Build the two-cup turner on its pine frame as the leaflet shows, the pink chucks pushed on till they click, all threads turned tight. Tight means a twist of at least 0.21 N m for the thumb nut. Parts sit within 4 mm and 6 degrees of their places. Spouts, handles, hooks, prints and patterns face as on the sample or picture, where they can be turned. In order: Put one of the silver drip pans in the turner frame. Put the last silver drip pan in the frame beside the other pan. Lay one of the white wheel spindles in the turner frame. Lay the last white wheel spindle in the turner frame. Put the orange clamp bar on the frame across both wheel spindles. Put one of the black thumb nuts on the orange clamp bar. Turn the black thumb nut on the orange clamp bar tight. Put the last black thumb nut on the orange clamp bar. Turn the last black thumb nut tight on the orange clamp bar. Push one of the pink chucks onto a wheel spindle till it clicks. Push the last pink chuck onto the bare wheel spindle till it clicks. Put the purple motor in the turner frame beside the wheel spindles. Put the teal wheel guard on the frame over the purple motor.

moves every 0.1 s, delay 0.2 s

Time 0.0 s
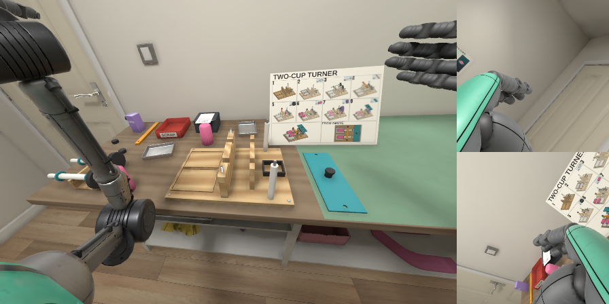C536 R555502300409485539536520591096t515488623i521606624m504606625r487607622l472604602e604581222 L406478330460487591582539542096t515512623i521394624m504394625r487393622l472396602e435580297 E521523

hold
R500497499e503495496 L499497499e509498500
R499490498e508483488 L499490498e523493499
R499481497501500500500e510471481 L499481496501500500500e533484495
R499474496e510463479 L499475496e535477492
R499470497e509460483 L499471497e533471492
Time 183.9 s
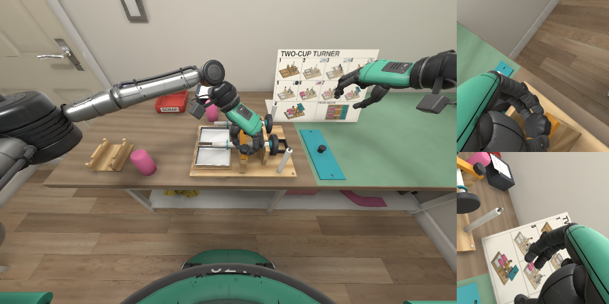C552 R589564349507591540431475568041t515519624i524575626m506575626r490540566l478539560e628531235 L512590324500600499412501547023t516472624i524434625m507434625r490459557l479460552e418543296 E500546

L499499500500510500500t500501500i500499500m500499500r501501500l500501501
L499499500i500498500
Lt500502500i500498500m500498500
Lt500502500i500498500m500498500
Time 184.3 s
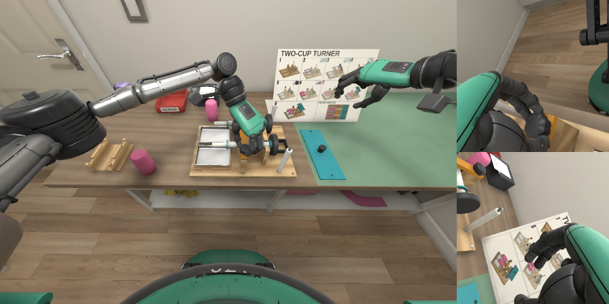C552 R589564349507591540431475568041t515519624i524575626m506575626r490540566l478539560e628531235 L512590324500600499429501571026t516473624i524433625m506432626r491459557l478459552e428544299 E500546

Lt500505500i500495500m500495500r500500501
Lm500495499r500501502l500500502
Lt499504500r499499505
Li499498500m500499500r499500504l501501505
Lr499501504
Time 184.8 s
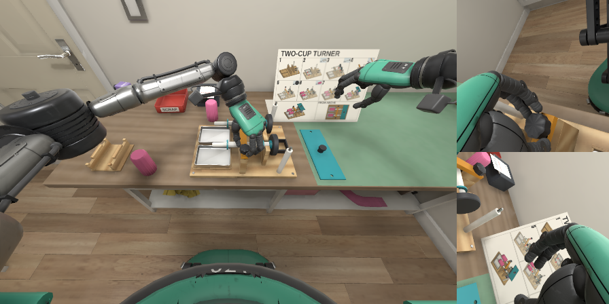C552 R589564349507591540431475568041t515519624i524575626m506575626r490540566l478539560e628531235 L512590324500600499429501571034t516477624i525428625m506428626r491460558l478460553e428544299 E500546

Lr500501503l501501504
Lr500500502
Lr500500502
Lr500500502
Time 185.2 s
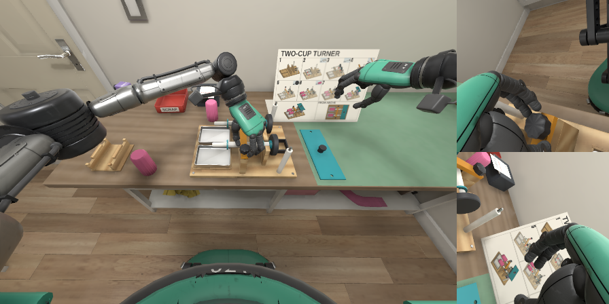C552 R589564349507591540431475568041t515519624i524575626m506575626r490540566l478539560e628531235 L512590324500600499429501571038t515479624i524426625m506427626r490461564l479461558e428544299 E500546

L500499500500499500500r500500502
L500500500500489500500r500499501
L500500500500477500500e479498495
L499500499500464500500
L499499499500455500500
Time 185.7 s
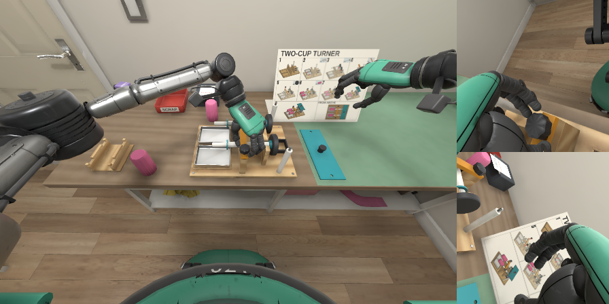C552 R589564349507591540431475568041t515519624i524575626m506575626r490540566l478539560e628531235 L512590324500600499423501563038t515479624i524426625m506427626r490460566l479461559e427544298 E500546

L499499499500450500500e465488487
L500499499500449500500
L500499499500451500500
L501500499500453500500e489495495
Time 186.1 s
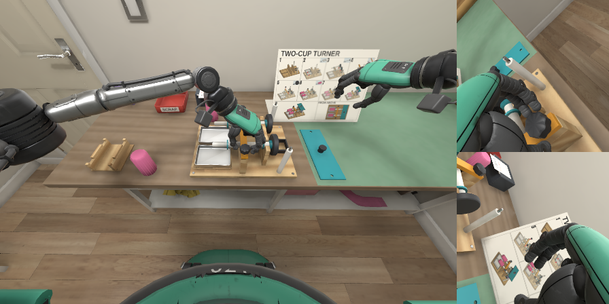C552 R589564349507591540431475568041t515519624i524575626m506575626r490540566l478539560e628532235 L512590324500600499400500505038t515479624i524426625m506427626r490460566l479461559e414541294 E500546

L501500499500452500500
L500500500500450500500
L500498501500448500500
L501499500500448500500
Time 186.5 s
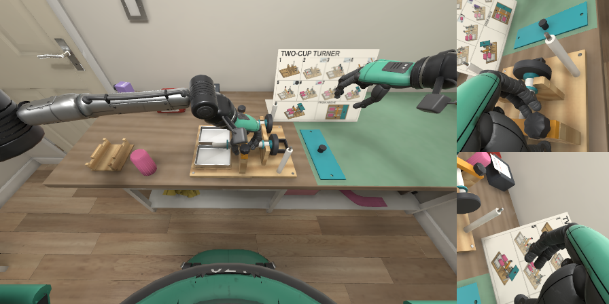C552 R589564349507591540431475568041t515519624i524575626m506575626r490540566l478539560e628531235 L512590323500600499419499441038t515479624i524426625m506427626r490460566l479461559e409538292 E500546

L501499500500448500500
L501500500500448501500e543498516
L500500501500448501500
L500500501500449502500t500499500i500501500m500502500e549499511
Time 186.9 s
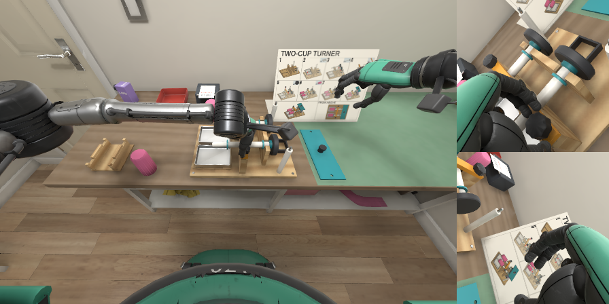C552 R589564349507591540431475568041t515519624i524575626m506575626r490540566l478539560e628531235 L512590323502600499478499402038t515479624i524426625m506427626r490460566l479461559e418539296 E500546

L500500499499455502500t500495500i500505500m500506500e544490508
L500500499499462502500e537481505
L500499499499475501500i500505500m500506500
L500499500t500496500i500505500m500506500
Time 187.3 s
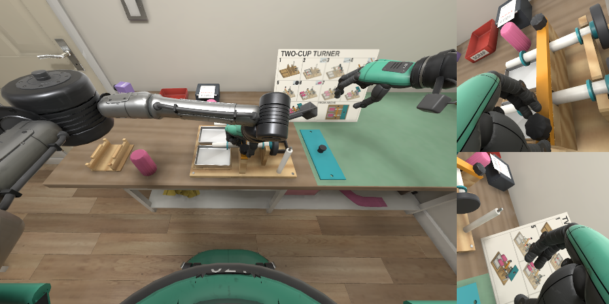C552 R589564349507591540431475568041t515519624i524575626m506575626r490540566l478539560e628531235 L512590324501600499543499410033t515477624i524429625m506430626r490460566l479461559e435537301 E500546

L499500500500508500500t500501500i500505500m500506500
L499500500500523500500i500505500m500501499
L500500499500539500500t500496499i500501499m500503498e468489497
L500500499500550500500t501489498i499504499m500505498r500500498l500499499
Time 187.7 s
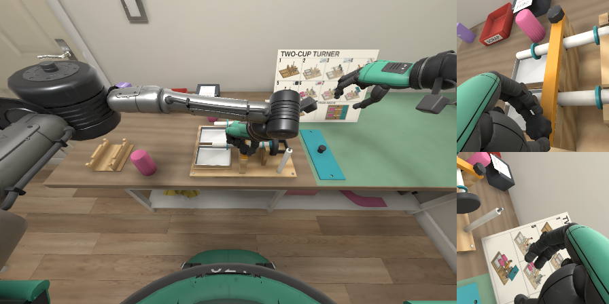C552 R589564349507591540431475568041t515519624i524575626m506575626r490540566l478539560e628532235 L512590324501600499549499413026t515476625i524434626m506435626r490460566l479461559e440535301 E500546

L500500499500556500500t501484496i499507498m500508497r500500497l501500497e451492489
L500499499500557499500t501485496i499508498m500508497
L500500499500557499500i499509497m500508497r500500497l501500497e455498483
L500500499500555499500r500500497l500500497
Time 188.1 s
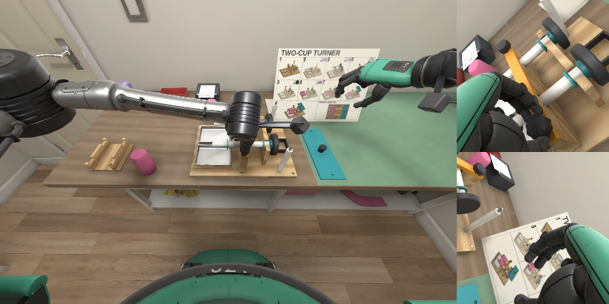C552 R589563349507591540431475568041t515519624i524575626m506575626r490540566l478539560e628531234 L512590324500600498481498402023t516473624i524434625m506435625r490460564l479461557e424530298 E500546

L500500499500551499500
L500500499500547499500m499509497r500500497l500500498
L500499499500544499500i499509498l500499498
L500499499499543499500
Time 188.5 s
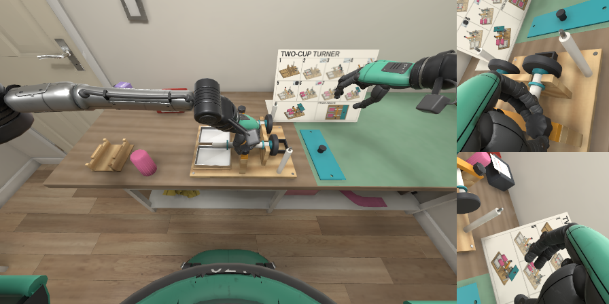C552 R589564349507591540431475568041t515519624i524575626m506575626r490540566l478539560e628531235 L512590324500600499419499441023t516473624i524434625m506435625r490460561l479461554e410530293 E500546

L500499500499544499500t500486497r500499498l500499498
L499499500499546500500e518527508
L499500500500551500500
L499500500500553500500r499499499l500499499
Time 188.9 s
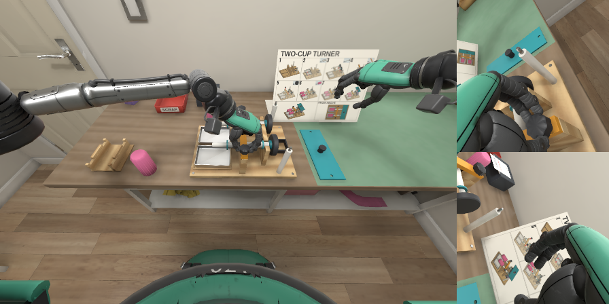C552 R589564349507591540431475568041t515519624i524575626m506575626r490540566l478539560e628531235 L512590324500600499400500499023t516473624i524434625m506436625r490460558l479460552e410535293 E500546

L499499500499548499500
L499499500499536500500t500491498i499506499m500506498r500499499
L499499499500519500500t500498500i500501500m500501500r501500500l500501500e518498505
Lt500501500i500499500m500499500r501501501
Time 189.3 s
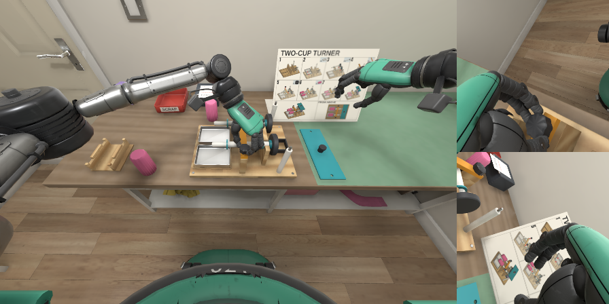C552 R589564349507591540431475568041t515519624i524575626m506575626r490540566l478539560e628531234 L512590324501600498422501562023t515472624i524434626m506436626r490459557l478459551e423542297 E500546

L499500500500501500500t500501500i500499500m500499500
L499500500t500502500i500498500m500498500
Lt500503500i500498500
Lt500506500i500494499m500492499r500500502l501500502
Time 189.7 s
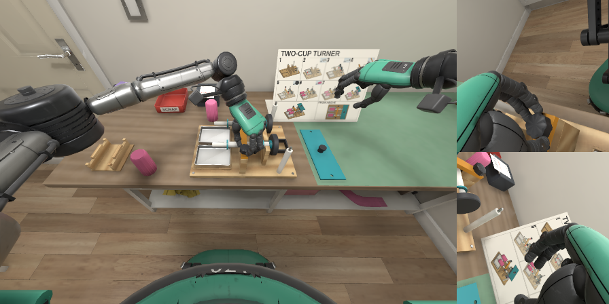C552 R589564349507591540431475568041t515519624i524575626m506575626r490540566l478539560e628531235 L512590324500600498429501570027t515474625i524432626m505433626r491459558l478460551e428542299 E500546

Lt500505500i500496500m501492499r499500504l501501503
Lt500503500i500497500m501494499r499501504l501501506
Lm501499500r500502503
Lr500501503
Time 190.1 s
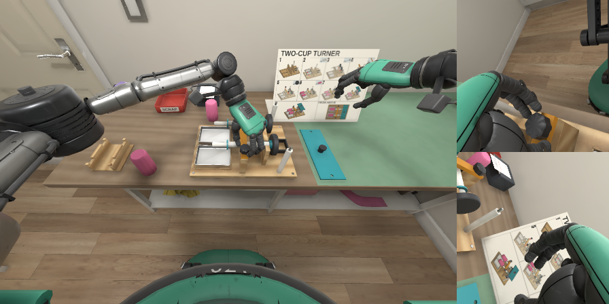C552 R589564349507591540431475568041t515519624i524575626m506575626r490540566l478539560e628531235 L512590324500600498429501570038t515479625i524427626m506426625r490460560l479461554e428542299 E500546

Ll500500502
Ll500500502
Lr500499502
hold
L500500500500496500500l500500501
L500500500500484500500
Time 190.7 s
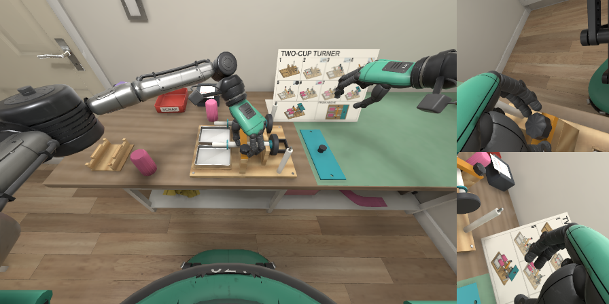C552 R589564349507591540431475568041t515519624i524575626m506575626r490540566l478539560e628531235 L512590324500600499429501570038t515480625i524426626m506426625r490460565l479461559e428542299 E500546

L500500499500469501500r500500501
L499500499500455501500e462492488
L499499499500448500500
L499499499501448500500
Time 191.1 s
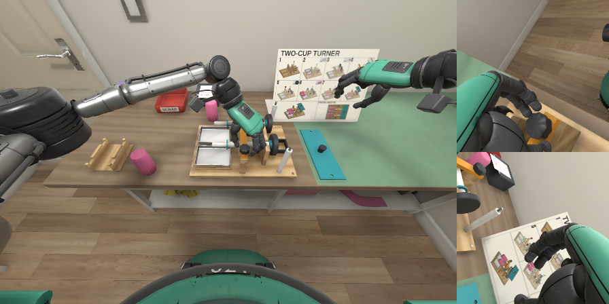C552 R589564349507591540431475568041t515519624i524575626m506575626r490540566l478539560e628531234 L512590324499600499411500546038t515480625i524426626m507426625r490460566l479461560e423542297 E500546

L500499499500452500500
L501499499500454500500
L501499499500455500500
L501500499500454500500
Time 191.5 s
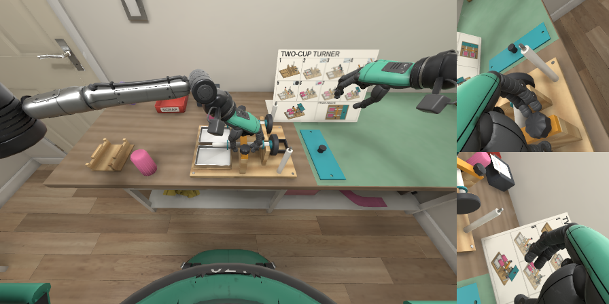C552 R589564349507591540431475568041t515519624i524575626m506575626r490540566l478539560e628531235 L512590324499600499403499477038t515480625i524426626m507426625r490460566l479461560e410536293 E500546

L500500500500450500500
L500500500500446500500
L501499501500443500500
L501500501500442501500e545502517
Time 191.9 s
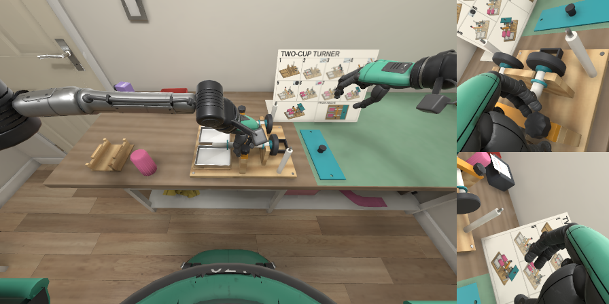C552 R589564349507591540431475568041t515519624i524575626m506575626r490540566l478539560e628532235 L512590324500600498438498422038t515480625i524426626m507426625r490460566l479461560e411533293 E500546

L501500500500442502500
L501499500500443502500t500497500i500504500m500503500
L501499499500451502500t500495500i500507500m500505500e547501508
L500500499499461502500t500495500m500505500e537488504
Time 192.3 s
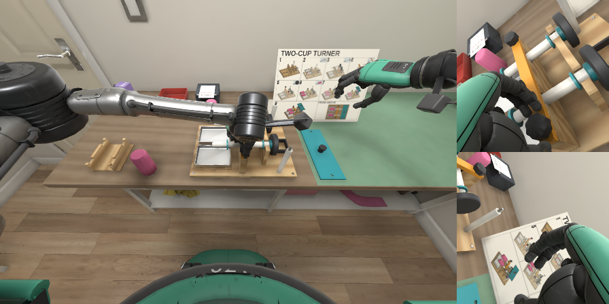C552 R589564349507591540431475568041t515519624i524575626m506575626r490540566l478539560e628531235 L512590324501600498513498401038t515480625i524427626m507426625r490460566l479461560e427534299 E500546

L499500500499477501500t500495500i500507500m500505500
L499499500500493500500t500495500i500502500m500505500e507490500
L499501499500512500500m500501500e492487499
L499500499500528500500t500496499i499504499m500502499
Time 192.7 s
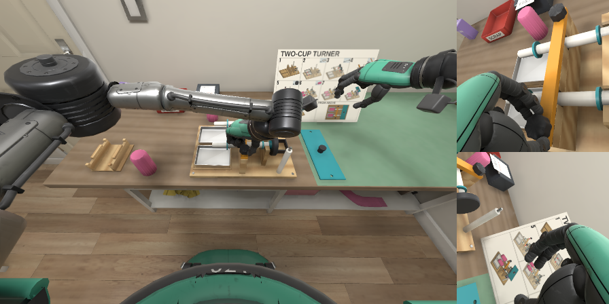C552 R589564349507591540431475568041t515519624i524575626m506575626r490540566l478539560e628532235 L512590324501600498556498417027t515474625i524434626m507432625r490460566l479461560e441533301 E500546

L499500499499543500500t500491497i499508498m500504498r500500498l500499498
L499501500500552500500t500485495i499510497m499507497r500500497l501500497
L499500500500557499500i499510497
L498500499500558499500t499485496m500507498r500500497l501500497
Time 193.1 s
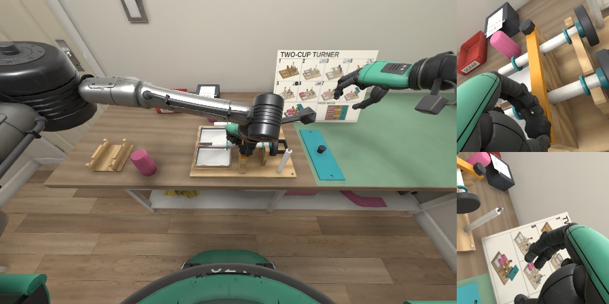C552 R589564349507591540431475568041t515519624i524575626m506575626r490540566l478539560e628532235 L512591324500600498516498401024t517473624i524434626m507433625r490460565l479461559e433529300 E500546

L498500500500557499500r500500497
L498500500500555499500l500500498e468500486
L498500500500550499500r500500497l500500498
L499499501500546498500
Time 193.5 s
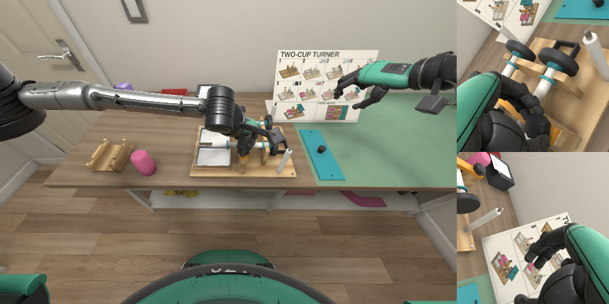C552 R589564349507591540431475568041t515519624i524575626m506575626r490540566l478539560e628532235 L512591324499600498440497420023t516472624i524435625m507433625r491460561l479461555e415529295 E500546

L499499501500544498500r500500497l500499498
L499499501500544498500
L499500501500545499500e510527505
L499500502500548499500t499486496r499499499l500499498
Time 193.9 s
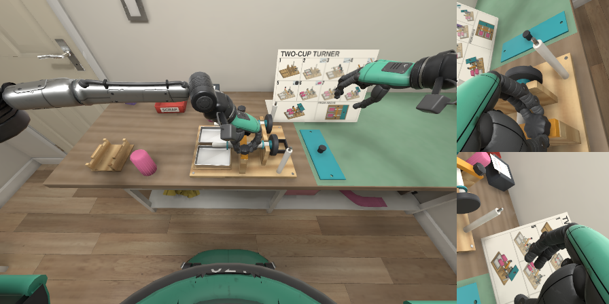C552 R589564349507591540431475568041t515519624i524575626m506575626r490540566l478539560e628531235 L512591324499600498404499472023t516472624i524435626m507433625r491460559l479460553e409530292 E500546

L500500502500553499500
L500500501500552499500
L500499501500545499500r500499499l500499499
L500499501499531499500t499493498i499505499m500504499
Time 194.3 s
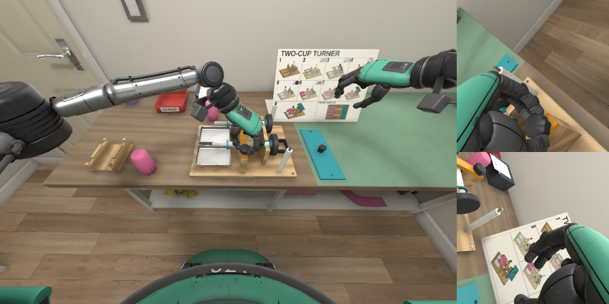C552 R589564349507591541431475568041t515519624i524575626m506575626r490540566l478539560e628531235 L512590324499600499408500540023t516472624i525435626m507433625r490460557l478459551e417540296 E500546

L500499501499515499500t501500500i500500501m500501500r500500501l500500501
Lt500501500i500499500m500499500r500501501l500501501
L500500500500501500500t500501500i500498500m500498500
L500500500t499502500i500498499m500498500
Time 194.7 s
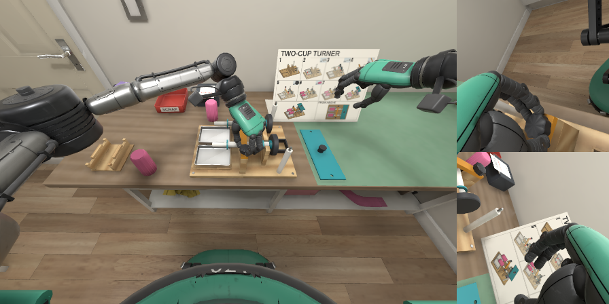C552 R589564349507591540431475568041t515519624i524575626m506575626r490540566l478539560e628531235 L512590324501600499429502570025t517473624i525434626m507432626r490459557l478458551e428542299 E500546

Lt499503500i500497500m500497500
Lt499506500i500494500m500495500r500500502l501501502
Lt499505500i499495500m500497500r500499505l501502503
Ll501501505
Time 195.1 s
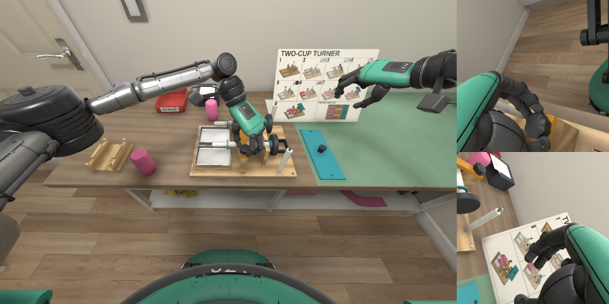C552 R589564349507591540431475568041t515519624i524575626m506575626r490540566l478539560e628531235 L512590324501600499429501570030t516475624i525431626m507429626r490460558l478459552e428542299 E500546

Lr500501503
Lr500501503l500500503
Lr500500502
Lr500500502l500500502
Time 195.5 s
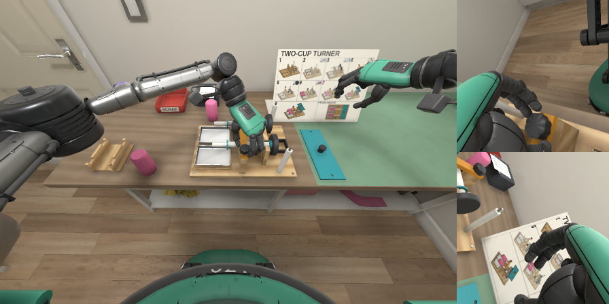C552 R589564349507591540431475568041t515519624i524575626m506575626r490540566l478539560e628531235 L512590324501600499429501570038t515480624i524427626m507427626r490460563l479461557e428542299 E500546

Lr500500502
Lr500500502
hold
L500500500500498500500
L500500500500486501500e487496497
L500500500500472501500
L499499500500457501500
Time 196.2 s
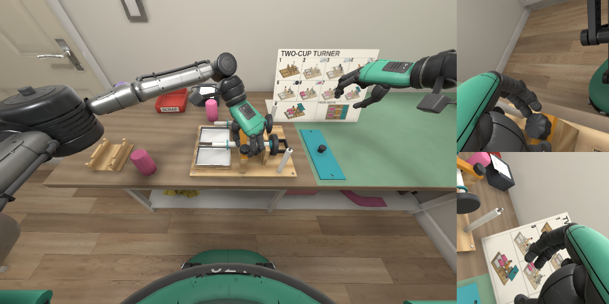C552 R589564349507591540431475568041t515519624i524575626m506575626r490540566l478539560e628531235 L512590324501600499428501570038t515480624i524427626m507427626r490460566l479461559e428542299 E500546

L499499499500449500500e460488486
L499499499500449500500
L500499499500452500500
L501500499500455500500
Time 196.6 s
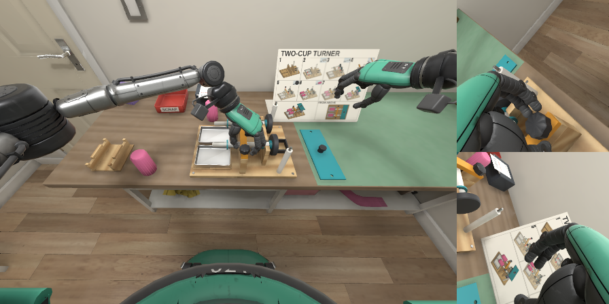C552 R589564349507591540431475568041t515519624i524575626m506575626r490540566l478539560e628531235 L512591324499600498403499523038t515480624i524427626m507427626r490460566l479461559e416539295 E500546

L501499499500455500500e491488496
L500499499500455500500
L500499500500452500500
L501499500500449500500
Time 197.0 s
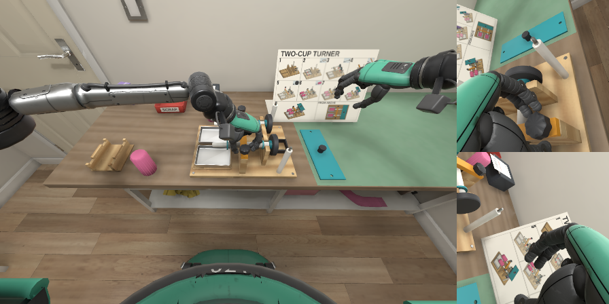C552 R589564349507591540431475568041t515519624i524575626m506575626r490540566l478539560e628531235 L512591324499600498409499459038t515480624i524427626m507427626r490460566l479461559e409533292 E500546

L501500500500446500500
L501500500500444501500e540500516
L501500501500442501500
L501499501500441502500i500502500m499501500e554504514
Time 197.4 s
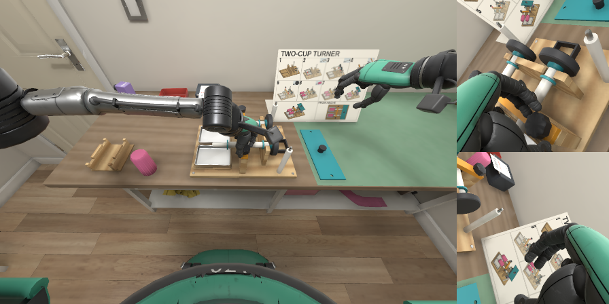C552 R589564349507591540431475568041t515519624i524575626m506575626r490540566l478539560e628531235 L512591324501600497457498410038t515480624i524427626m507427626r490460566l479461559e415533295 E500546

L500500499499447502500t500495500i500506500m499506500e550503510
L500500499499456502500
L500500500500471501500i500506500m500506500e527502502
L500500499500487501500t500496500i500506499m500506499
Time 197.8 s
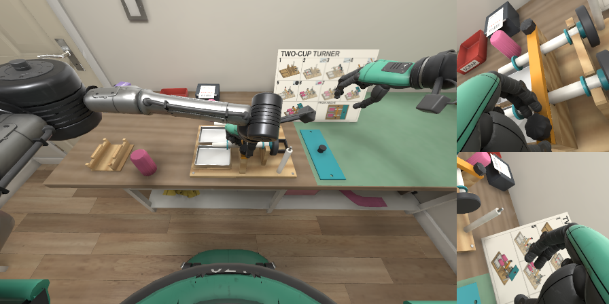C552 R589564349507591540431475568041t515519624i524575626m506575626r490540566l478539560e628531235 L512590324502600498533498406035t515479624i524429626m506428626r490460566l479461559e434534301 E500546

L499499499500505501500t500499500i500506499m500506499
L499500499499521500500i500502499m500502499
L499500500500537500500t500493499i499504499m500503499r500500498l500500499
L500500499500549500500t500486497i499507498m500505498r500500497l501500497e458490494
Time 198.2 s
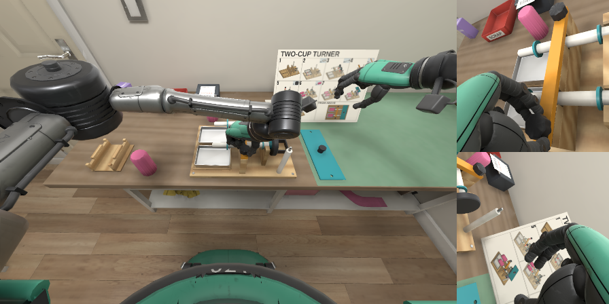C552 R589564349507591540431475568041t515519624i524575626m506575626r490540566l478539560e628532235 L512591324501600499554498416026t516475624i524434626m506434626r490460566l479461559e440534301 E500546

L500499499500556499500t500484496i499508498m500506498
L499499499500558499500t500487497r500500497e449495485
L499499499500557499500t501487496m500507497r500500497l500500498
L499499499500555499500i498509497l500500498e466498485
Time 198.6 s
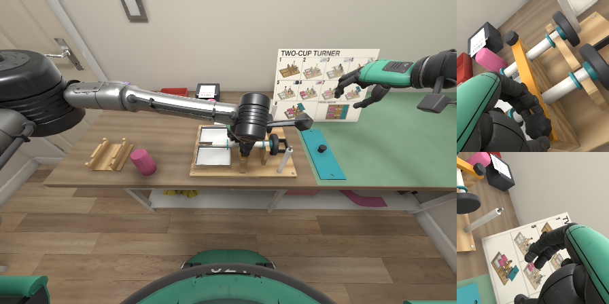C552 R589564349507591540431475568041t515519624i524575626m506575626r490540566l478539560e628531235 L512590324500600498494498400024t515473624i524434625m506435625r490460564l479461557e425531299 E500546

L499500499500552499500r500500497l500499498
L500499500500548499500r500500497l501499498
L500499500500545499500
L499499500499544499500r500499498l500499498
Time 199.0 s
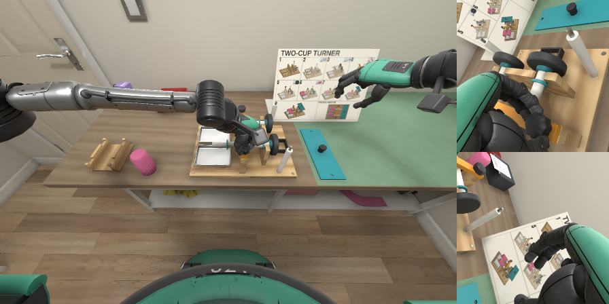C552 R589564349507591540431475568041t515519624i524575626m506575626r490540566l478539560e628531234 L512590324499600498425498434023t516473624i524434625m506435625r490460561l479460555e410530293 E500546

L499499500499545499500e509522504
L499499500499546499500e517532506
L499499500499551499500t499487497i499510498m500506498r499499498l500499499
L499499500499553499500
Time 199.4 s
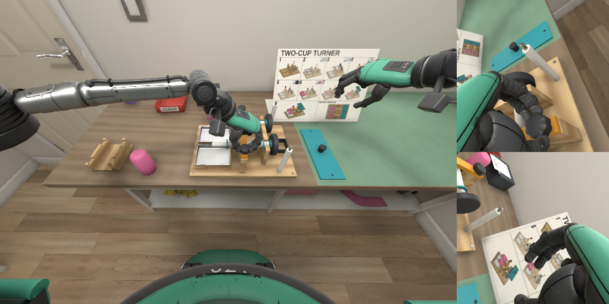C552 R589564349507591540431475568041t515519624i524575626m506575626r490540566l478539560e628531234 L512591324499600499400499491023t516473624i524434625m506435625r491460558l479459552e411535293 E500546

L499499500500547499500
L500499499500536499500t500492498i499507498m500505498
L499499499500520500500t500498499i500501499m500501499r500500501
L499499500t501501500i500499500m500499500
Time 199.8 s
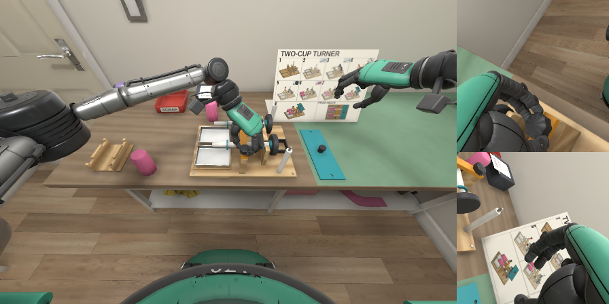C552 R589564349507591540431475568041t515519624i524575626m506575626r490540566l478539560e628531235 L512591324501600499418501557023t515473624i524434626m506435625r490459556l478458551e423544297 E500546

L499499500t501501500i500498500m500498500
Lt501502500i500498500m500498500
Lt500503500i500498500m500498500
Lt500505500i500495500m500494500r500500502l500501502
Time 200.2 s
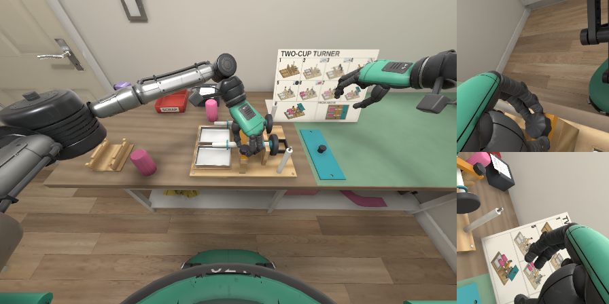C552 R589564349507591540431475568041t515519624i524575626m506575626r490540566l478539560e628531235 L512591324501600499429501570027t516474624i524432626m506432625r490459557l478458551e428544298 E500546

Lt499504500r500502503l500501503
Lm500496500r500501506l501502505
Ll500501503
Lr500500503l500500503
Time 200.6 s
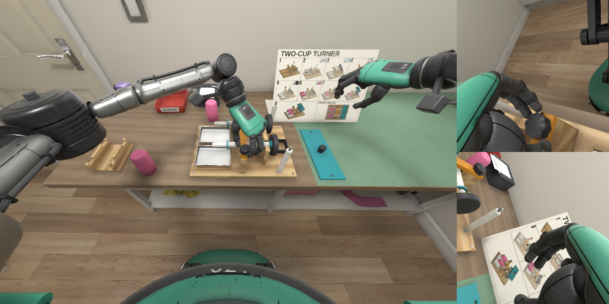C552 R589564349507591540431475568041t515519624i524575626m506575626r490540566l478539560e628531235 L512591324500600499429501570037t516479624i524427626m506427625r490460560l478459554e428544298 E500546

Lr500500502l500500502
Lr500500502
Lr500500502
Ll500500501
L500500500500496500500
L500500500500484500500e485497497
